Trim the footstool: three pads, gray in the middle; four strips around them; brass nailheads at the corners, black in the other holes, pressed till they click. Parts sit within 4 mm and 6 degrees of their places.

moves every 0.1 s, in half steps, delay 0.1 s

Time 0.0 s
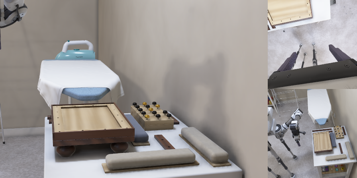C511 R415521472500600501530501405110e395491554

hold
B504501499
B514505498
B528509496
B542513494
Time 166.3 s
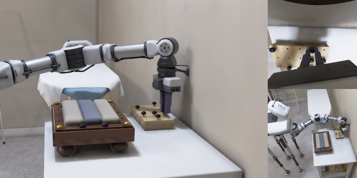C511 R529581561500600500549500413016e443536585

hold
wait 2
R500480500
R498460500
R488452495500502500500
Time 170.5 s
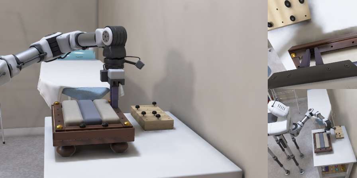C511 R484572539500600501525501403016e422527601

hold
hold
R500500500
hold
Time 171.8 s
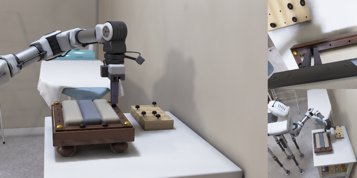C511 R484568539500600501525501403004e421525600

R500502500
R500510500
R500520500
R500528500
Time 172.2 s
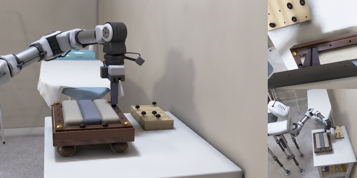C511 R484569539500600501525501403004e421526601

R500536500
R500536500
R500536500
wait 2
R500512500
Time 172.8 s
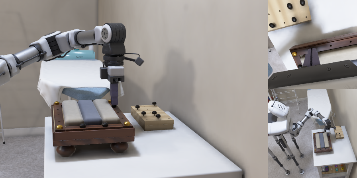C511 R484569539501600501525500403004e421526601

R500490500
R504476502
R509470507500500500523
R528488519
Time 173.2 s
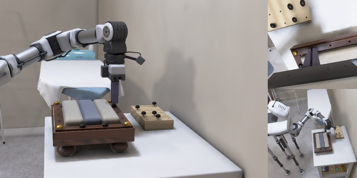C511 R485566539500600501525501403004e422524600

R549510533
R562524543
R568532544
R568538544
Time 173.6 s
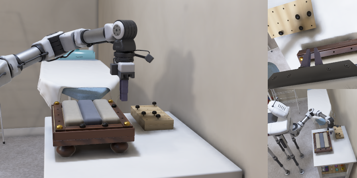C511 R495568547500600501525501403026e426527598

R566540545
R554536538
R539530526
R521518514
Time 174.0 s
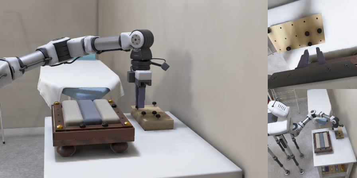C511 R508576555499600501525501403027e430532596

hold
hold
R500500498500500500500
hold
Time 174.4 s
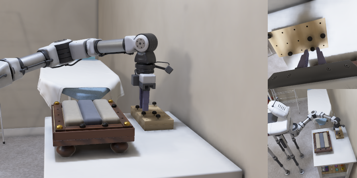C511 R509578556500600501525501403027e431532596

R500500500
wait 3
R500510500
R500520500
R498520500
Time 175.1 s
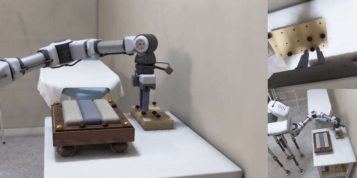C511 R509580556500600501525501403027e431533596

R498512500
hold
hold
R500502500500500500474
hold
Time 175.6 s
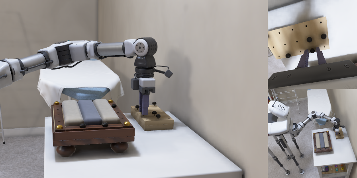C511 R509581556500600501525501403027e430534597

R500500500
hold
hold
hold
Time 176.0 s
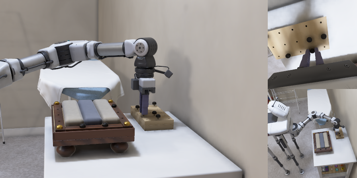C511 R509581556500600501525501403015e430534597

hold
hold
R500474500
R498450498
R490442485
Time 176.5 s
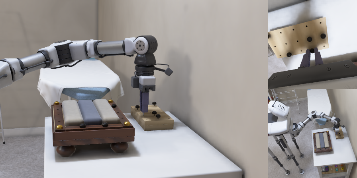C511 R509576556500600501525501403015e430531596

R480452466
R466460446
R455466431
R450472422
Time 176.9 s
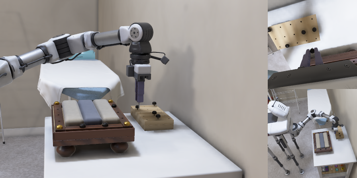C511 R502567546500600501525501403015e430526595

R450478420
R452482422
R452486424e505478487
R460490439
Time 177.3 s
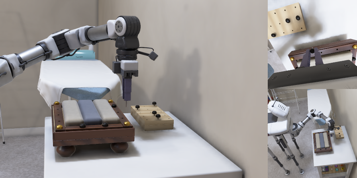C511 R492563529500600501525501403015e431522592

R473492455
R486496476
R495498493
hold
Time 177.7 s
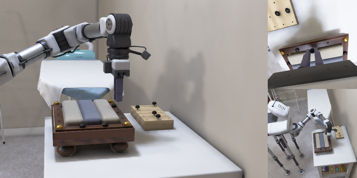C511 R488562523500600501525501403015e432520590

hold
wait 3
R502506500
R504512502
R502520500
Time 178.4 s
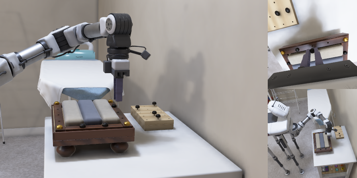C511 R488563523500600501525501403015e432520590

R500526500
R498528500
R498526500
R500522500
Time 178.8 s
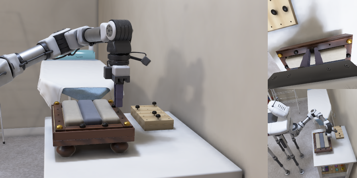C511 R488568523500600501525501403015e433523591

R500518500
R500510500
hold
hold
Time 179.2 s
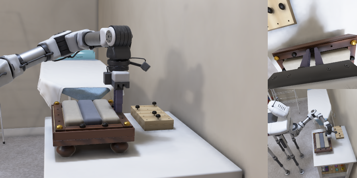C511 R488571523500600501525501403015e433524592

hold
R500518500
R500530500
R502532500
R502524500
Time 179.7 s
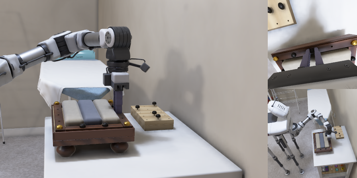C511 R488572523500600501525501403016e433525592

R502512500
R502498500500500500510
R502494500
hold
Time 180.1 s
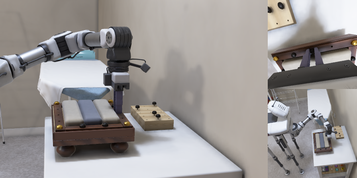C511 R488571523500600501525501403024e433525592

hold
hold
hold
R502486502
R507472507
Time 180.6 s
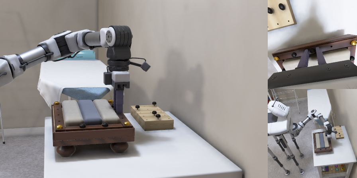C511 R489570523500600501525501403026e433524592

R522474518
R541488531
R560504545
R573514554
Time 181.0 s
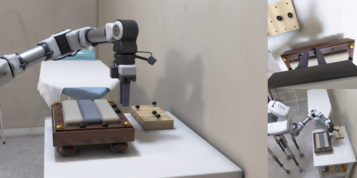C511 R497567529500600501525501403026e434524591

R580524559500500500500
R580532559
R578536559
R573534554
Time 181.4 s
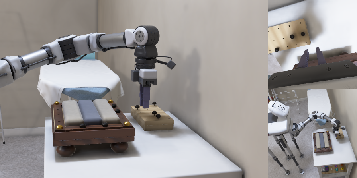C511 R513573542499600500525500403026e438529588

R554530540
R535526526
R517516512
hold
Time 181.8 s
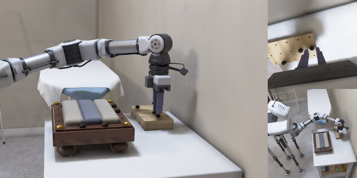C511 R522578548500600500525500403026e442532586

hold
hold
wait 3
R502508498
R502518498
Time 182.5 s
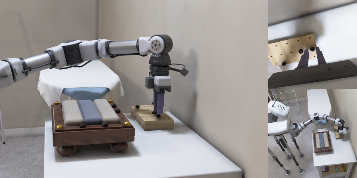C511 R522578548500600500525500403026e441532586

R500518500
R500512500
hold
hold
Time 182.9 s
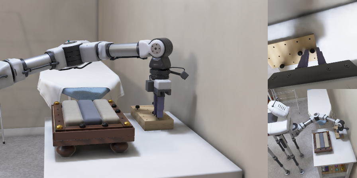C511 R522581548500600501525501403026e442534586

R500500500500500500474
hold
hold
hold
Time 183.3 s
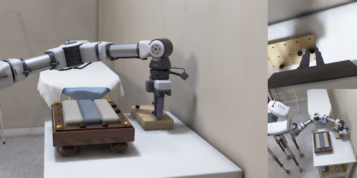C511 R522581548500600501525501403016e442534586

hold
hold
R500478500
R498458500
R491450489
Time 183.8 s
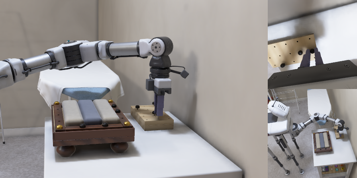C511 R522577548500600500525500403015e442531585

R482456476
R469462454
R453468437
R444472422
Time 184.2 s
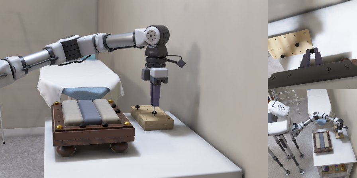C511 R515568539500600501525501403015e440527585

R439476415
R437480413
R437482413
R439486415
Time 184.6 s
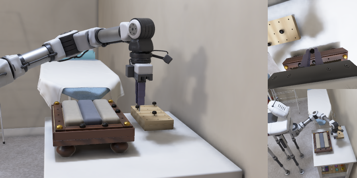C511 R502564521500600501525501403015e441522583

R444488422
R458490441
R474492463
R488496483
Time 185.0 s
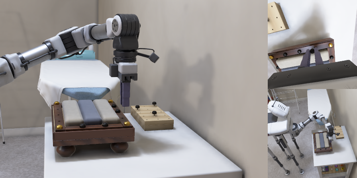C511 R493562508500600501525501403015e442520579

hold
R500500500
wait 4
R502506502
R502512502
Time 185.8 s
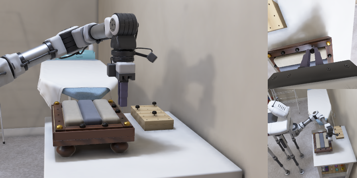C511 R493562507500600501525501403015e442520579

R502520500
R500526498
R498526498
R498524500e497506506
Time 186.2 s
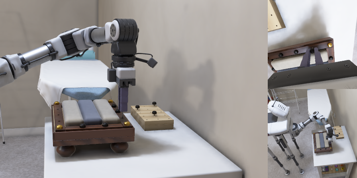C511 R493567507500600501525501403015e443522580

R500522502e497504506
R500518500
R500512500
hold
